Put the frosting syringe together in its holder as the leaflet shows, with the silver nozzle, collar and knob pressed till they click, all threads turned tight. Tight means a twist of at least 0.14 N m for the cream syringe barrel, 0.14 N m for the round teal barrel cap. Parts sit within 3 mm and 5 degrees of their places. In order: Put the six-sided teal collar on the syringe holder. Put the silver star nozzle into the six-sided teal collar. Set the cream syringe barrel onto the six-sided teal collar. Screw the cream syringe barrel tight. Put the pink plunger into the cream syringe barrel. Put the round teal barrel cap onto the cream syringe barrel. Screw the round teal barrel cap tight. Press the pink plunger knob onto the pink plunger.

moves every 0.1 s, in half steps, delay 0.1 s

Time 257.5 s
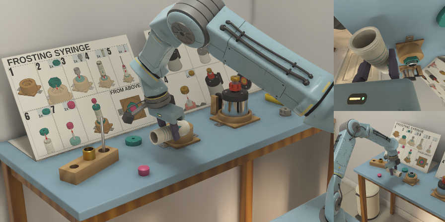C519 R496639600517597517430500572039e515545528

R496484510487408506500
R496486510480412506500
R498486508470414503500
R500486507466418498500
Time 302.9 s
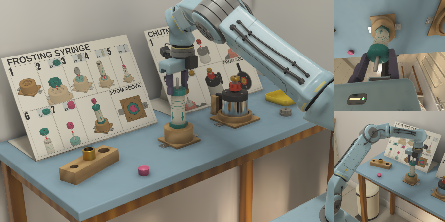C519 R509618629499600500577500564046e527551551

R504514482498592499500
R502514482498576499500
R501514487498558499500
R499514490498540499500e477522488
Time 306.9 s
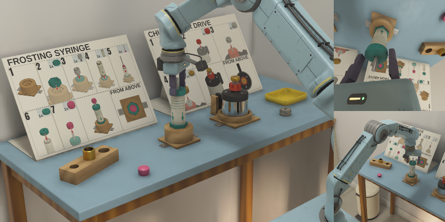C519 R503618619500600500471500404059e548537557

R525498501501396498500
R525500506500398500500
R523500512500396500500
R518500516500396500500
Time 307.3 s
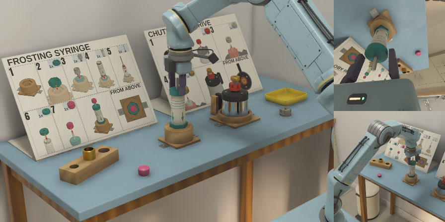C519 R508618619500600500549500413059e556535560

R514500520500402500500
R511500521500410500500
R506500518500424500500
R502500513500442500500
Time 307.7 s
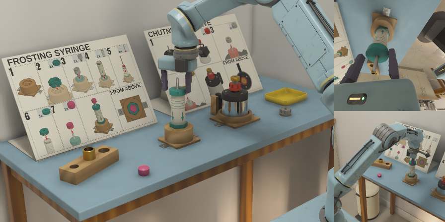C519 R511618623500600500594500466059e562538565

R501500510500460500500
R500500504500478500500
R499500502
hold
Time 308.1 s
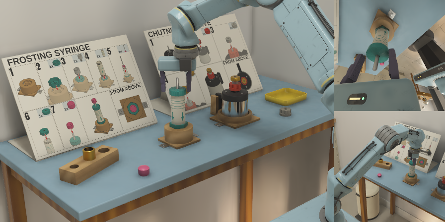C519 R511618625500600500600500492059e563540568

hold
R498500499
R496500500500500500482
hold
hold
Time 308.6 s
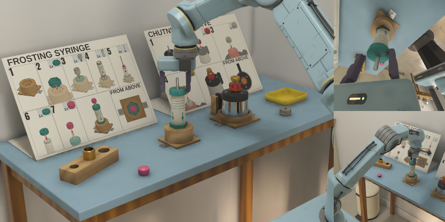C519 R511618625500600500600500492059e563540568

hold
hold
hold
R500502500500502500500
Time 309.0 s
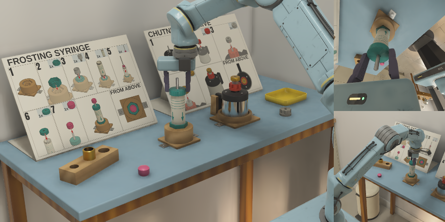C519 R511618625500600500600500492047e563540568

R499502497500514500490
R499502495500528500500
R496504491500546500500
R494506487500564500500
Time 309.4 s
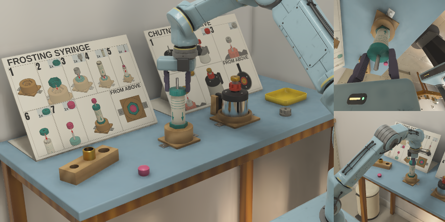C519 R511618624500600500597500477047e562539567

R491508485500582500500
R489508484499596502500
R485508486499600502500
R481510489499604502500
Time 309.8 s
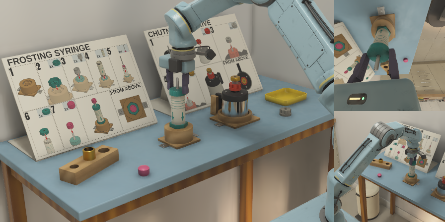C519 R509618621500600500563500422047e558537563

R479510492500604500500
R477510495498606499500
R478510501497606501500
R478510505499604502500
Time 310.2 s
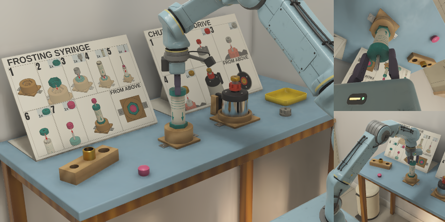C519 R504618619500600500489500401047e551537559

R479510508497608501500
R481510512497606501500
R486510515497606501500
R490510517497606501500
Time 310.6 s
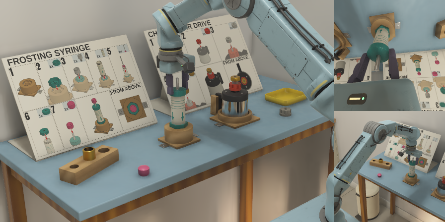C519 R500618622500600501421500439047e544540557

R493510519497606501500
R496510521497606501500
R502510520499604502500
R505510519499606502500
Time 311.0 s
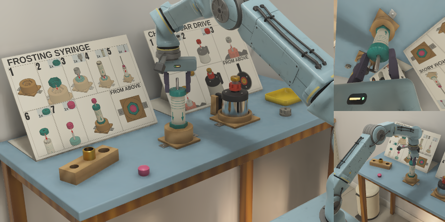C519 R499618626501600500401501514046e537545557

R509512520499606502500
R513512517499606502500
R516512512499608502500
R518512509499608502500
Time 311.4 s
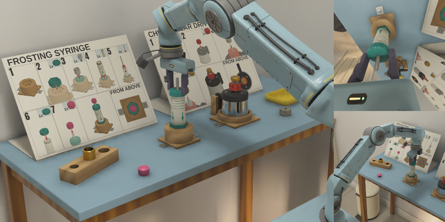C519 R501618630500600500441500581046e534549557

R520512505499606502500
R521512501500604500500
R521512496500608500500
R520514494498606499500
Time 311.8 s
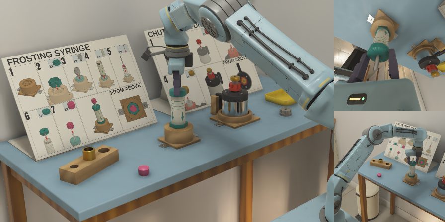C519 R506618631500600500518500598046e531551555

R518514490498604499500
R517514484499604497500e466512472
R511514481499604497500
R510514480498602499500
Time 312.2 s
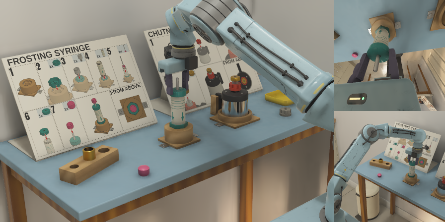C519 R510618629499600501583500556046e526551550

R507514481498594499500
R502514482498578499500
R501514487498558499500
R499514490497542498500
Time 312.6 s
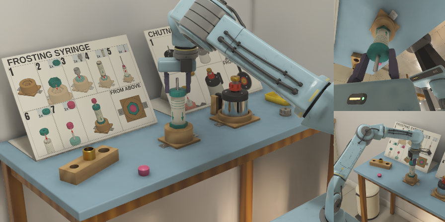C519 R511618625499600501600501495047e520553545

R500512496498524496500
R501510498499514497500
hold
hold
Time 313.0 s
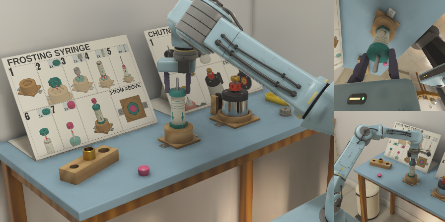C519 R510618624499600501599501483046e518554543

R500506500
R501502498497506498511
hold
hold
hold
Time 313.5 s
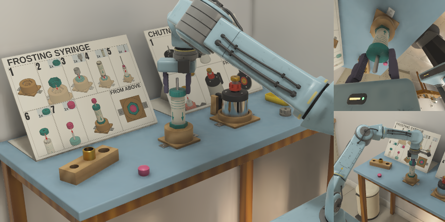C519 R511618624499600500598501482055e518555543

hold
hold
R502478501
R504454500
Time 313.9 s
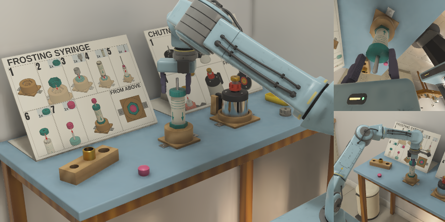C519 R511618624500600500598500481057e518555543

R504432500
R499430495500498500500
R484462469500484500500
R468508441500470500500
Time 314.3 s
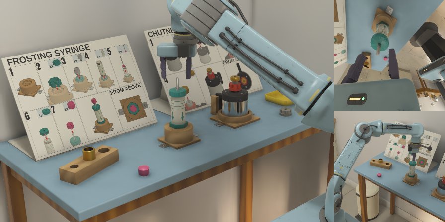C519 R511606624500600500598500481057e522549543

R458540423500462500500
R457554420500460500486
R456562419500458500500
R456562422500458500500
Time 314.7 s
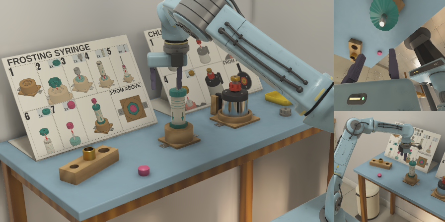C519 R503612609500600500600500508057e517544529

R459562421500460500500
R459562421500460500500
R457566420500458500500
R458564423500458500500
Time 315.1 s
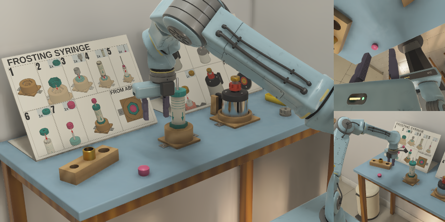C519 R494626591500600500592500538043e512544517

R465556434500466500500
R472544450500476500500
R484526472500486500500
hold
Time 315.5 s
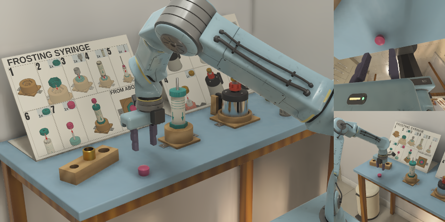C519 R486638577500600500579500561043e508546509

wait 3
R500500500
hold
hold
R498524499
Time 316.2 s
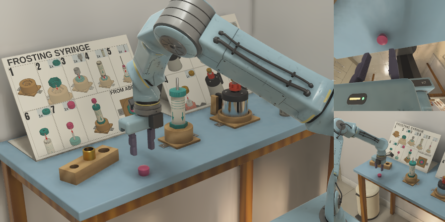C519 R485639576500600500578500563043e508547508

R497546501
R497552501
R498546499
R498540499
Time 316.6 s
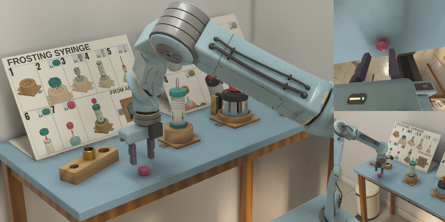C519 R485647576500600500578500563043e506551510

R498534499
R498520499
hold
R500500500
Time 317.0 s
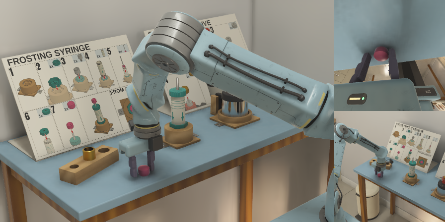C519 R485654575500600500578500562043e503556511

hold
R500500500500500500460
R500500500500500500460
R500500500500500500460
hold
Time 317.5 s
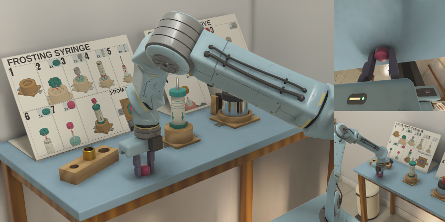C519 R485654576500600500578500563029e503556511

hold
hold
hold
hold
R500484500
